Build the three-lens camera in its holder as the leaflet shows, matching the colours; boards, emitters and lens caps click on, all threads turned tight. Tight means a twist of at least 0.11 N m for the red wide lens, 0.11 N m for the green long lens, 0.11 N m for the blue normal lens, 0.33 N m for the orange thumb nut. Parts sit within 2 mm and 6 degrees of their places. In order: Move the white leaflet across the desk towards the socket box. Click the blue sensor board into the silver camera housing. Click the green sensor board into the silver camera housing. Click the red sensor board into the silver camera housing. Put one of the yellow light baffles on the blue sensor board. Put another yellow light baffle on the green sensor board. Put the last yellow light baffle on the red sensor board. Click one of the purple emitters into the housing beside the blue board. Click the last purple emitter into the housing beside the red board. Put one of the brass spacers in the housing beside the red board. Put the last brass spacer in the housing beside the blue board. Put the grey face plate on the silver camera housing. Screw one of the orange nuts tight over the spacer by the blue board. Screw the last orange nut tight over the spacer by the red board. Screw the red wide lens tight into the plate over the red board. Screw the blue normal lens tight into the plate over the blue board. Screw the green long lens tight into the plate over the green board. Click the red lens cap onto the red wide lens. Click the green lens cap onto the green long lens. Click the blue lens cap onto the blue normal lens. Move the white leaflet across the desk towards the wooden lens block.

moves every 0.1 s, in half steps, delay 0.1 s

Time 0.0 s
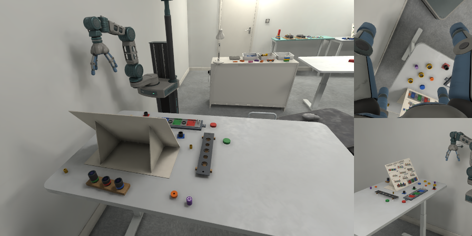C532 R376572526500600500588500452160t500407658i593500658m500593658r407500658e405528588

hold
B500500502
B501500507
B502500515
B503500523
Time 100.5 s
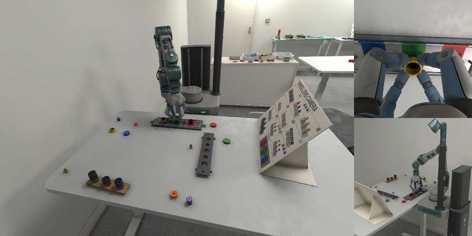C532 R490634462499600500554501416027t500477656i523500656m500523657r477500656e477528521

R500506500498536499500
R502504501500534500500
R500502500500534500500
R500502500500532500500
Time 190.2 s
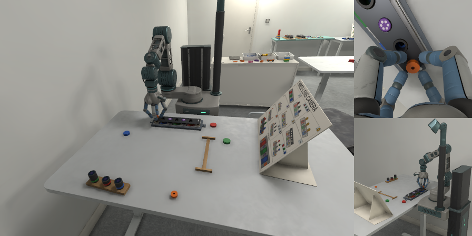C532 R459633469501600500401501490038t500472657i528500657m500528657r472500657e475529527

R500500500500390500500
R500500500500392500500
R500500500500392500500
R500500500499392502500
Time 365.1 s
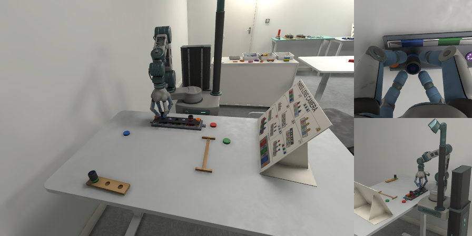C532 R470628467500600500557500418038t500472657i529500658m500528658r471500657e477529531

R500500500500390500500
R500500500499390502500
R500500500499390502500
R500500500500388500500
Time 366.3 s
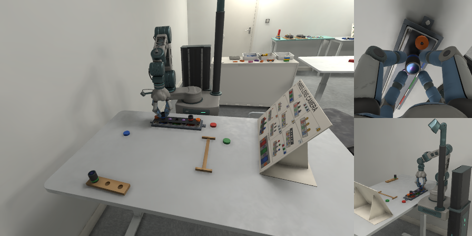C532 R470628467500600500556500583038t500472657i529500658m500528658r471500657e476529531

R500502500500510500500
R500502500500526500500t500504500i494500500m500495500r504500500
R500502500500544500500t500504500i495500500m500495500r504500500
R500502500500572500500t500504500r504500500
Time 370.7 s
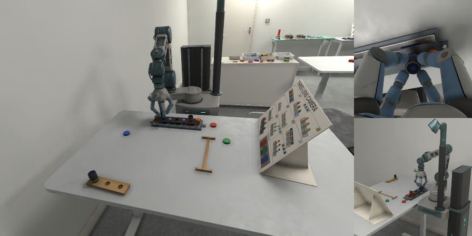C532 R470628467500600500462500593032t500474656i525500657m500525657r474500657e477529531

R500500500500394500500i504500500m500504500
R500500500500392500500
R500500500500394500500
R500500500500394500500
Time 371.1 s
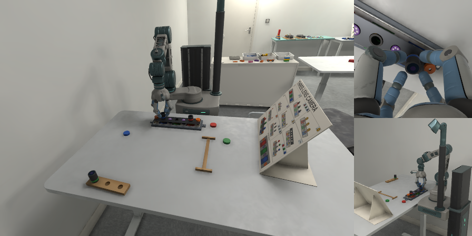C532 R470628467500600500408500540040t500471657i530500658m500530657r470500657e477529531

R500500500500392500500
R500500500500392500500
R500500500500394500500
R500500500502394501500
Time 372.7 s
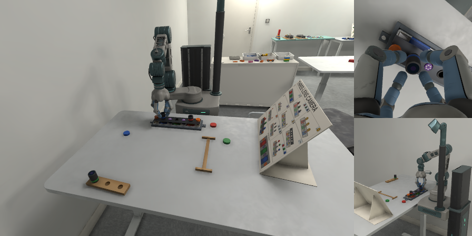C532 R470628467500600500596500473041t500471657i530500658m500530657r470500657e476529531

R500498500500392500500
R501500498500394500500
R500500500500394500500
R500500500499400502500
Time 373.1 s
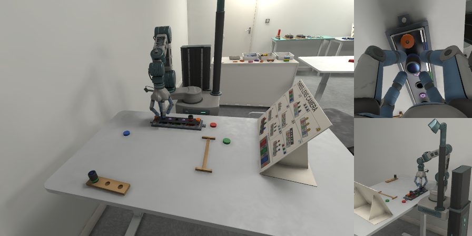C532 R470628467500600500591500541041t500471657i530500658m500530657r470500657e476529531

R500500500499438502500
R500500500500478500500
hold
R500500500500500500500
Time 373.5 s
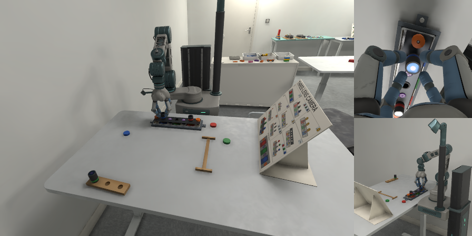C532 R470628467500600500569500572041t500471657i530500658m500530657r470500657e476529531

hold
Rt500505500i495500500m500494500r505500500
R500500500500504500500m500490500r510500500
R500502500500510500500t500505500i495500500m500495500r504500500
R500502500500526500500t500505500i495500500m500495500r505500500
R500502500500544500500t500505500i495500500m500499500r499500500
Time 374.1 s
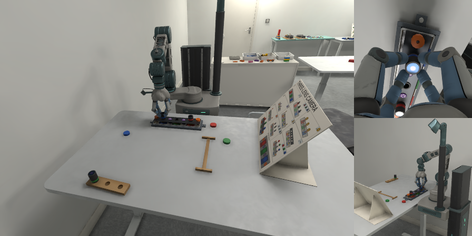C532 R470628467500600500572500570029t500475657i526500658m500524658r477500657e476529531

R500502500500572500500t500502499i497500499m500496498r504500499
R500502500500596500500t500505497i491500496m500489495r510500496
R500502500500608500500t500509495i486500492m500483492r516500492
R500500500500612500500t500510495i485500492m500483492r516500492e496496500
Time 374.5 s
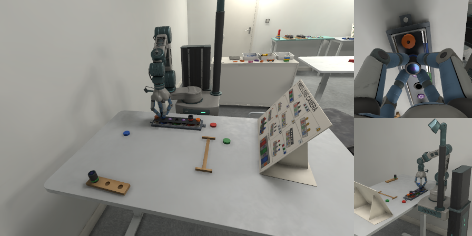C532 R470629467500600500596500526026t500478657i523500657m500522657r478500657e477529530

R500500500500612500500
R501500503498612499500
R501500498500612500500
R501498498500612500500
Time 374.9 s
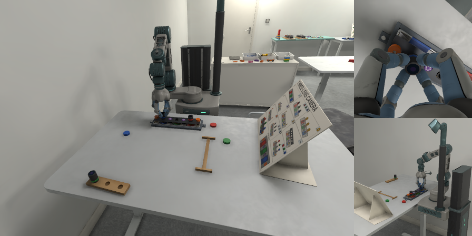C532 R470629467500600500585500447024t500478657i522500657m500522657r479500657e476529530

R501500498500612500500
R500500500500612500500
R500498500500610500500
R500498500498610499500
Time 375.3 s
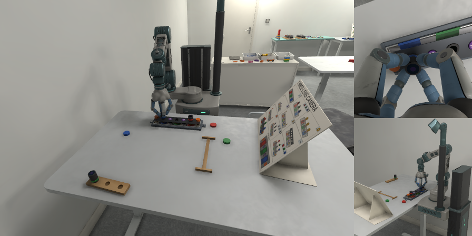C532 R470629467499600500508500400024t500478657i522500657m500522657r479500657e476529530

R500500500498612499500
R501500498500612500500
R501498498501612498500
R500498500500612500500
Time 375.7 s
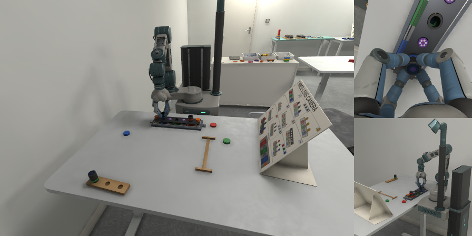C532 R470629467500600501432500427024t500478657i522500657m500522657r479500657e476529530

R500500500500612500500
R500500500500612500500
R500498500498610499500e495496502
R500498500498612499500
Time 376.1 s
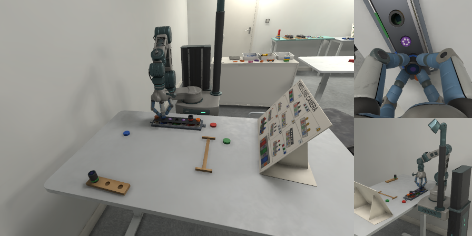C532 R470629467500600501400500490024t500478656i522500657m500522657r479500657e477529530

R501500503498614499500
R499500497500606500500
R499500497500566500500
R501500498500526500500t500509496i487501494
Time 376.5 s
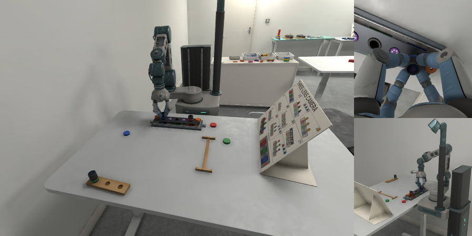C532 R470629467500600500424500565024t500478656i521500656m500522657r478500657e476528530

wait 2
R500498500t500506497i491500496m499487494r512500494
Rt500502499i497500499m500496498r504500498
R500496500t500499500i501500500m500501500r499500500
R500492500t500497500i503500500m500503500r497500500
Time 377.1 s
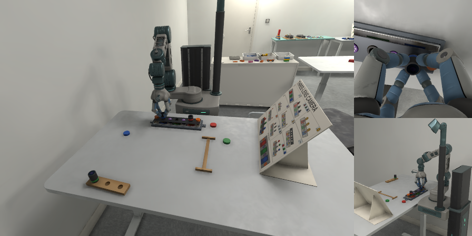C532 R469629467500600500431500572025t500478656i522500656m500522657r478500657e476529530

R500478500t500495500i505500500m500505500r495500500
R498464495500498500500t500484501i516500501m500517500r484500500
R487458475497484503500t500487501i514500501m500514500r486500500
R471460451496468505500r491500500
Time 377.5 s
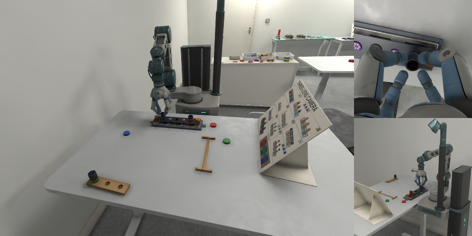C532 R469624467500600500431500572040t500470657i528500657m500529657r471500657e476529532

R459470431495454507500r497500500
R453484420494446510500t500499500
R450492416493444512500
R450496416493444512500
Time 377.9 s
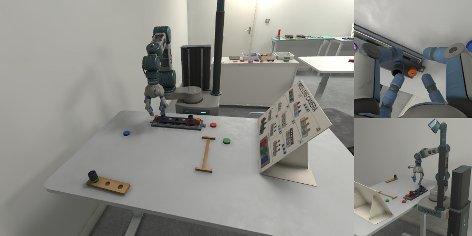C532 R461618453496600495412499548058t500462658i538500657m500539657r462500657e476529524

R450498416492444514500
R450500416494444515500
R452500417494444515500
R451500415495444517500
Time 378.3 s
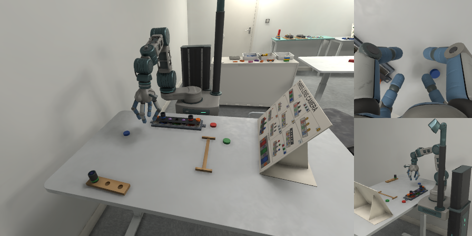C532 R451617436491599488401492508058t500461658i538500657m500539657r462500657e473530509

R451498415495444517500
R451498415495444517500
R450498416496446520500
R450498416497446523500
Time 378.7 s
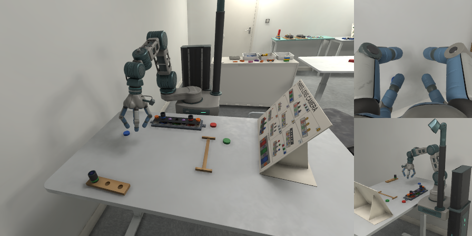C532 R440617417487597481407481468058t500461658i538500657m500539657r462500657e470533496

R451498415497446523500e481530442
R450500416499446523500
R450500418499446523500
R451500415499448523500
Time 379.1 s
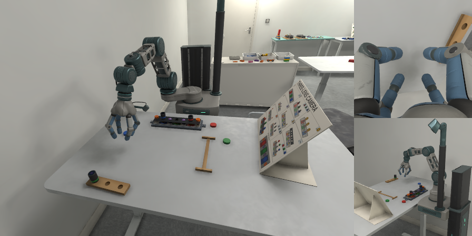C532 R429616399481595474431468435058t500461658i538500657m500539657r462500657e466539482

R451498415500448526500
R450498416502448527500
R451498415501450529500
R451500415501450529500
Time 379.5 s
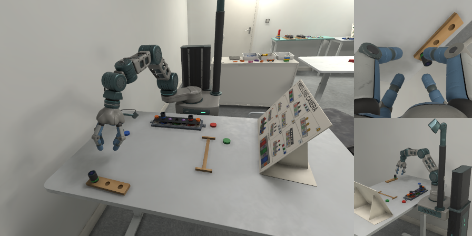C532 R419616381477591467468460414058t500461658i538500657m500539657r462500657e462546469

R453500420502452527500
R457500426502456527500
R465498438501464524500
R473498452500474520500
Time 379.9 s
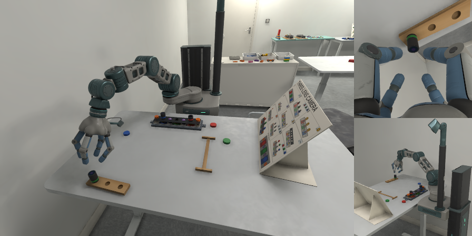C532 R409616364473587460507460409058t500461658i538500657m500539657r462500657e459557455

R482498466501482513500
R490500478501488509500
R496500490
hold
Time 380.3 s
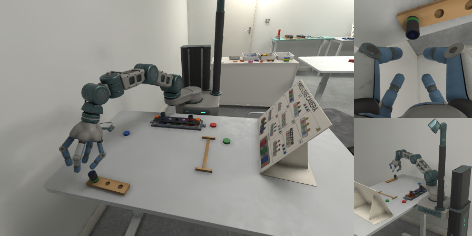C532 R405615356471585456525463411058t500461658i538500657m500539657r462500657e458563448

hold
hold
hold
R500514500
R501530503e495508507
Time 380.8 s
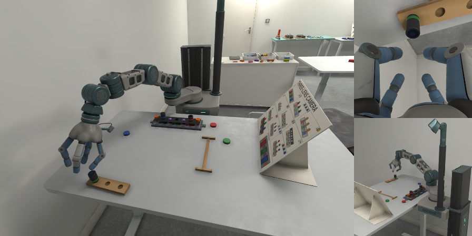C532 R404615356470585456526463411058t500461658i538500657m500539657r462500657e458563448

R501542503
R500544504
R501540503
R502532501
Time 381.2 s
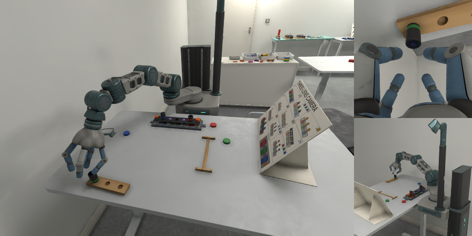C532 R404623356470585456526463411058t500461658i538500657m500539657r462500657e457565449

R499528502
R502526501
R503522499
R500516500
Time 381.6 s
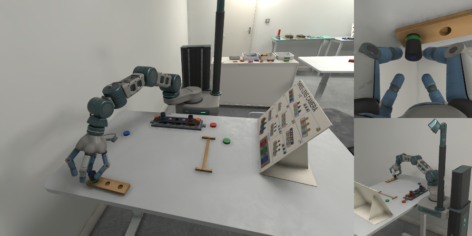C532 R405630357470585456526463411058t500461658i538500657m500539657r462500657e456566449

hold
hold
hold
hold
